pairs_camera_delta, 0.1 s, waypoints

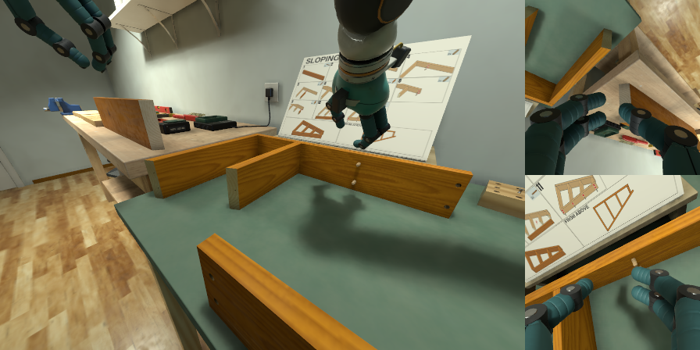R 187 -94 368, 34 36 87, 54 68 -49, 41, tips 0 -30 146, 12 29 147, -12 29 147. L -271 -184 273, -1 53 85, -100 -1 0, 13, tips 0 15 145, 12 -15 147, -12 -14 146. Base. Head 0 25. Camera 235, 0 -91 -42

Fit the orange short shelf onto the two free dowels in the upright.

R: position x=+0 y=+1 z=+1 rotation rx=+0.0 ry=+0.5 rz=+0.4 thumb thumb_x=+0 thumb_y=+0 thumb_z=+0 index index_x=+0 index_y=+0 index_z=+0 middle middle_x=+0 middle_y=+0 middle_z=+0 | L: position x=+0 y=+0 z=+0 rotation rx=+0.0 ry=+0.2 rz=+0.1 grip=+1 thumb thumb_x=+0 thumb_y=+0 thumb_z=+0 index index_x=+0 index_y=+0 index_z=+0 middle middle_x=+0 middle_y=-1 middle_z=+0 | base forward=+0 left=+0 turn_left=+0.0 | head pan=-0.1 tilt=-0.3
